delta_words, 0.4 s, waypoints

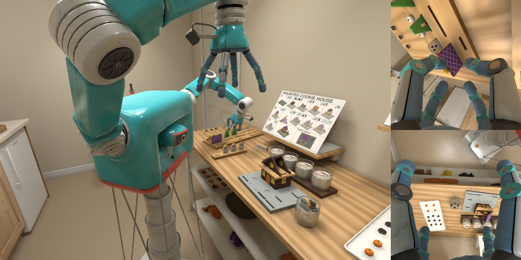R 75 67 473, 0 100 0, 35 0 94, 126, tips 0 -73 123, 72 0 123, 0 72 123, -72 0 123. L 220 442 1259, -27 83 48, 65 53 -54, 37, tips 0 26 123, 25 0 123, 0 -25 123, -26 0 123. Base. Camera 598, -2 33 94, 100 5 0

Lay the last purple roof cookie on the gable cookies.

R right 0 L left 71 down 17 away 64 tipaway 2 cw 10 tipleft 10 open 1t500500500i500500500m500500500r500500500 B500500500
